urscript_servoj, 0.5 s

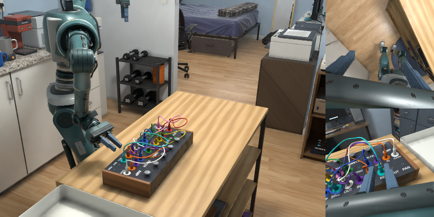R joints -8 94 -86 122 143 95 -14, 152 -570 911, 58 -74 -35, -79 -62 0, 22. L joints -21 125 52 116 -49 96 -129, 331 252 1266, 0 0 -100, 0 -100 0, 110. Torso joints 481. Base. Camera 17 -1799 1621, 23 88 -41, 97 -25 1
servoj([-0.1443, 1.6358, -1.4963, 2.1254, 2.4974, 1.6514, -0.2472]) # right
rq_move(205) # right
servoj([-0.3654, 2.1897, 0.9025, 2.0301, -0.8567, 1.6671, -2.2568]) # left
rq_move(0) # left
set_torso([0.481])
set_base([0.000, 0.000, 0.0000])

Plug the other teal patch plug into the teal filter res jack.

servoj([-0.1724, 1.6859, -1.5257, 2.2309, 2.4680, 1.7290, -0.2417]) # right
set_base([0.000, 0.000, -0.0003])
